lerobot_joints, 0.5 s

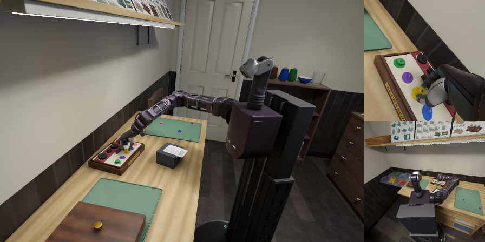R joints 88 49 -101 93 55 -57 64, 595 -222 65, 0 0 -100, 99 -12 0, 7, tips 12 25 105, 13 53 106, 6 37 56, -9 35 49, -18 34 45. Torso joints 652. Base. Camera 566 743 669, -24 -88 -41, -97 22 8
{"j1.pos": 88.1, "j2.pos": 49.2, "j3.pos": -100.8, "j4.pos": 92.7, "j5.pos": 54.6, "j6.pos": -57.4, "j7.pos": 63.8, "grip.pos": 9, "thumb_x.pos": 12.2, "thumb_y.pos": 25.3, "thumb_z.pos": 104.5, "index_x.pos": 12.8, "index_y.pos": 53.2, "index_z.pos": 105.7, "middle_x.pos": 5.7, "middle_y.pos": 37.4, "middle_z.pos": 55.9, "ring_x.pos": -8.8, "ring_y.pos": 34.8, "ring_z.pos": 49.4, "little_x.pos": -18.0, "little_y.pos": 33.7, "little_z.pos": 45.3, "t1.pos": 651.8, "forward.pos": 0.0, "left.pos": 0.0, "turn_left.pos": 0.0}

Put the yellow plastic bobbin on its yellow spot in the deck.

{"j1.pos": 86.9, "j2.pos": 49.0, "j3.pos": -100.9, "j4.pos": 92.3, "j5.pos": 53.5, "j6.pos": -56.6, "j7.pos": 64.4, "grip.pos": 0, "thumb_x.pos": 12.6, "thumb_y.pos": 33.8, "thumb_z.pos": 102.5, "index_x.pos": 13.8, "index_y.pos": 45.0, "index_z.pos": 103.6, "middle_x.pos": 5.7, "middle_y.pos": 36.9, "middle_z.pos": 56.2, "ring_x.pos": -8.9, "ring_y.pos": 34.8, "ring_z.pos": 49.1, "little_x.pos": -17.6, "little_y.pos": 33.9, "little_z.pos": 45.5, "t1.pos": 651.8, "forward.pos": 0.0, "left.pos": 0.2, "turn_left.pos": 0.0}
